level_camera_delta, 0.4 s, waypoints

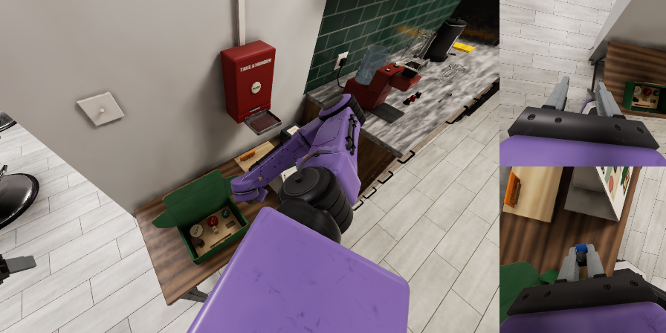R 39 692 385, 26 88 39, 85 -3 -52, 19. L -528 474 70, -23 91 35, 83 0 55, 50. Base. Head -59 53. Camera 839, 0 80 61, 100 0 0

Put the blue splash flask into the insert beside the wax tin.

R349504399498549507481 L499500500
